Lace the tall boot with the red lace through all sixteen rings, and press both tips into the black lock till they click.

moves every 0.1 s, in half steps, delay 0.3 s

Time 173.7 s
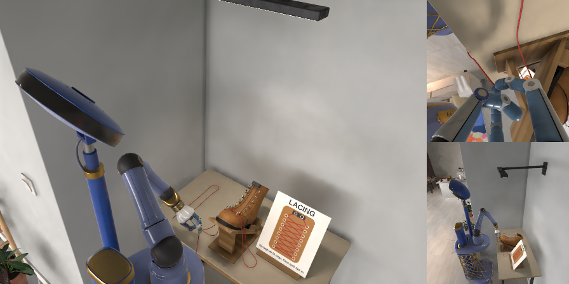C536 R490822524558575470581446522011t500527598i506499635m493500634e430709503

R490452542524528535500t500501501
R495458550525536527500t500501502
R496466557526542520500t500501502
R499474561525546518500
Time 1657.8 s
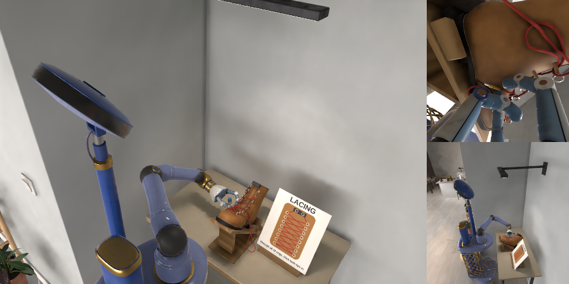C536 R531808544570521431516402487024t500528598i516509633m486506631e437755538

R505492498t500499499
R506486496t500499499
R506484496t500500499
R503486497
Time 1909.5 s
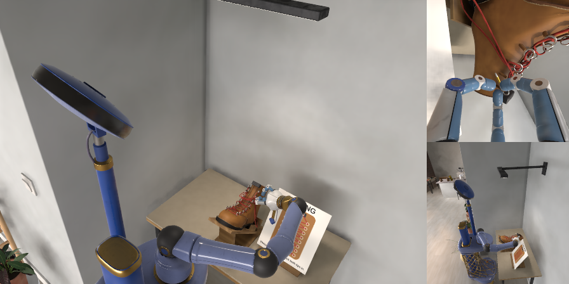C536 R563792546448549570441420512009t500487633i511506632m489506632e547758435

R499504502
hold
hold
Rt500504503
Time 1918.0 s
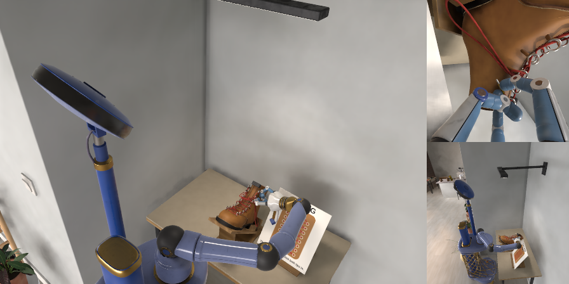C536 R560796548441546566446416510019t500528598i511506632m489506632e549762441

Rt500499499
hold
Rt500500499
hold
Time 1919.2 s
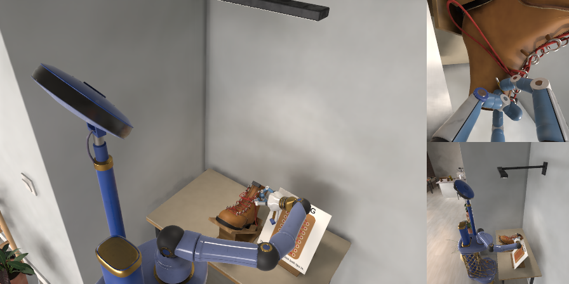C536 R560796548441546566446416510020t500528600i511506632m489506632e549762441

Rt500499499
Rt500500499
Rt500501500i496499501m504498501
Rt500500501m504498500
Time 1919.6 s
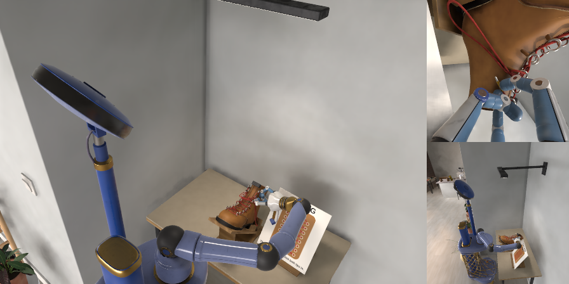C536 R560796548441546566446416510019t500527598i511506632m489506632e549762441

Rt500500502i496499501m504498500
Rt500500502i495499499m505497498
Ri494499498m505497497
Rt500500498
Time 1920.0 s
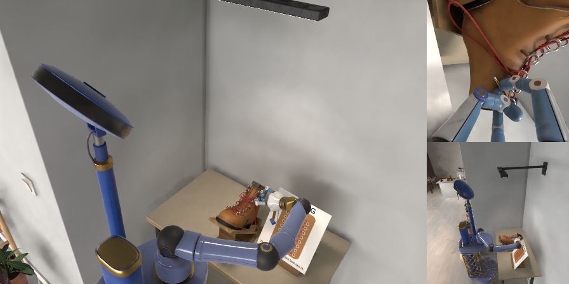C536 R560796548441546566446416510015t500527598i509504633m491505633e549762441

Rt500499499
Rt500499499m505499497
Rt500500499i496501498
hold
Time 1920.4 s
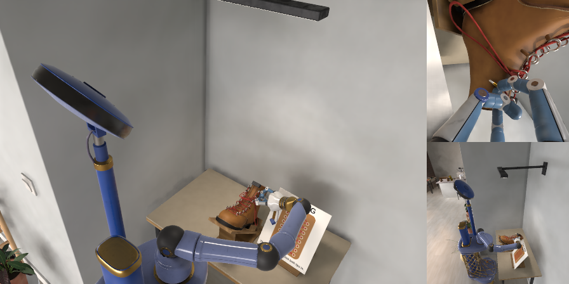C536 R560796548441546566446416510013t500527599i508503633m492503633e549762441

hold
Rt500500501
hold
hold
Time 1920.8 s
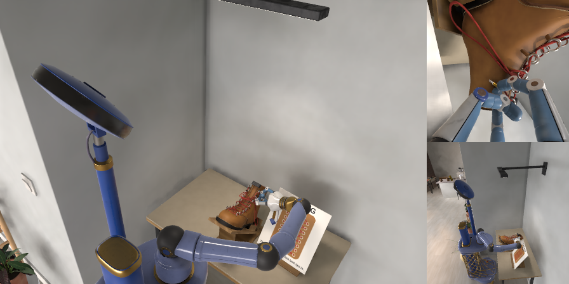C536 R560796548441546566446416510013t500527597i508503633m492503633e549762441

R502496496
R503494493
R507490490
R507488490
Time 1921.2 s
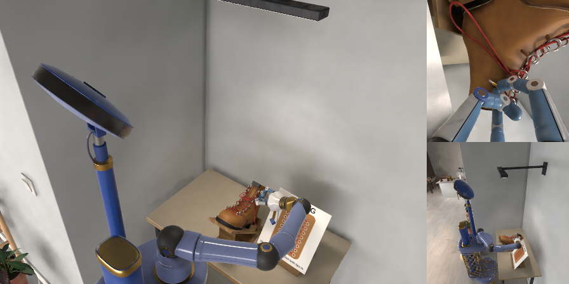C536 R560796548441546566446416510013t500527599i508503633m492503633e549762441

R505492494
hold
hold
hold
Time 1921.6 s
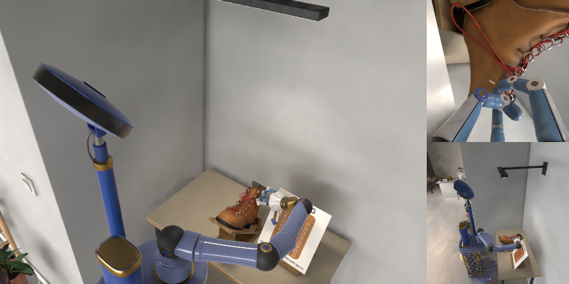C536 R562794546441546566446417510013t500527599i508503633m492503633e549761440

R504494491491506500500
R508486477482512501500
R510478467477518498500
R512476464472522498500
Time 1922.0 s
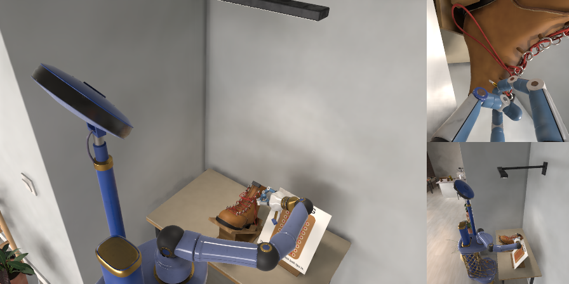C536 R562793545443549566447417516013t500527599i508503633m492503633e549760440

R513476462470522498500
R514476458470522498500
R517474448477518496500
R520474437487514494500
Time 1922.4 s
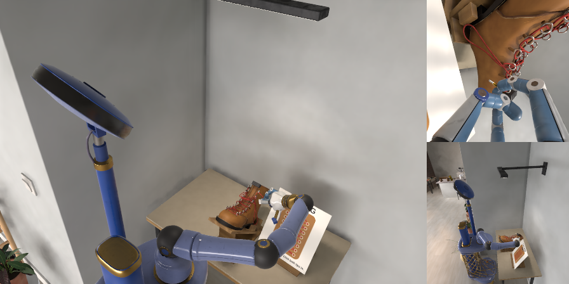C536 R565789537454563563450423540013t500527599i508503633m492503633e545746434

R518474431491510491500
R518474431491510491500
R518476431492510494500
R519476429492510494500e467476461
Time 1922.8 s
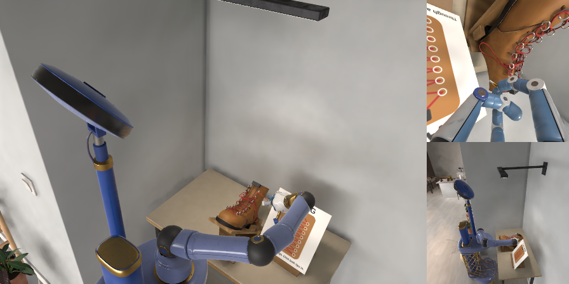C536 R569784525463570561452430552013t500527599i508503633m492503633e539735426

R518476431490510493500e467476466
R518476431490510493500
R520476432492510494500
R520478430492510494500
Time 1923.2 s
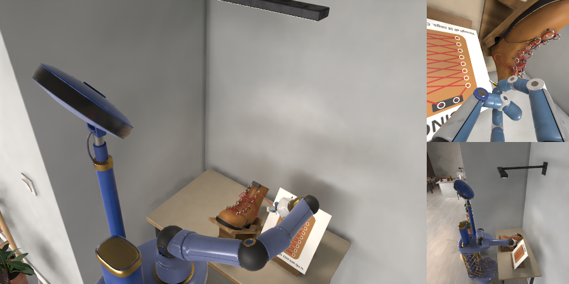C536 R573779510472576559453436560013t500527599i508503633m492503633e532729418

R520480430492508494500
R520482430492508494500
R522482431492508494500
R524484432493506497500
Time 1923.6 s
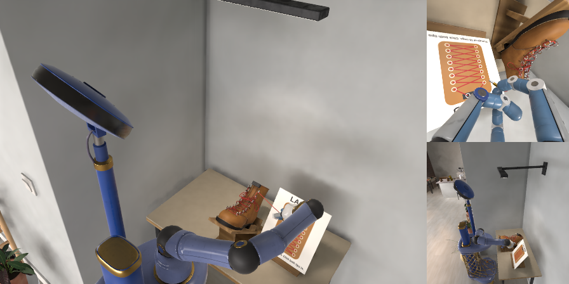C536 R577774495479580556454442567013t500527599i508503633m492503633e525724412

R524484432493506497500
R524484432493506497500
R523484429493506497500
R524486432493508497500e490500489
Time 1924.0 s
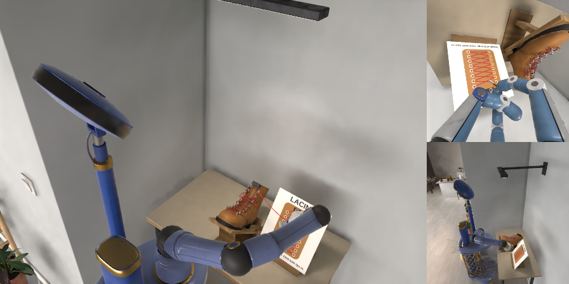C536 R582771480485584553456447572013t500527599i508503633m492503633e520722409

R519488443493506497500
R513490456495504498500
R509494475
hold
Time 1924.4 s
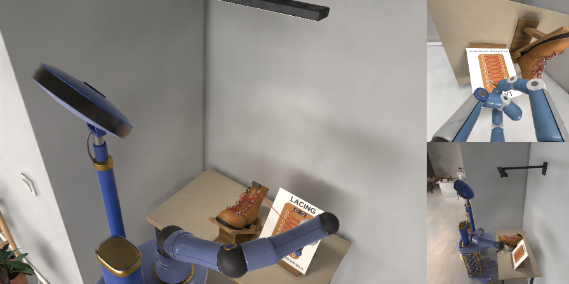C536 R587768466490586549459451577013t500527599i508503633m492503633e517721406

hold
hold
hold
hold
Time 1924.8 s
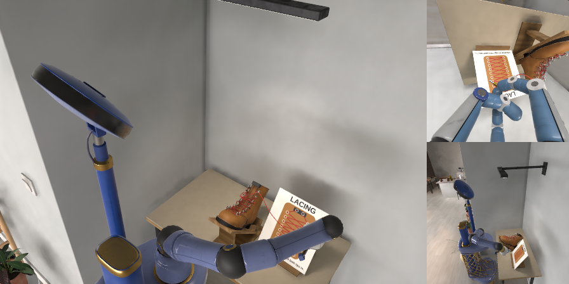C536 R588767463491587548459452578013t500527599i508503633m492503633e517721406

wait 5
R503492493
R505484485
R506482483
R506482483
R506482483
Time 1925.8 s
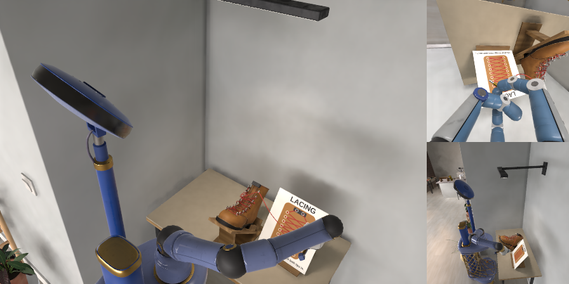C536 R588766462491587548459453578013t500527599i508503633m492503633e517721407

R506482481
R506484483
R505486485
hold
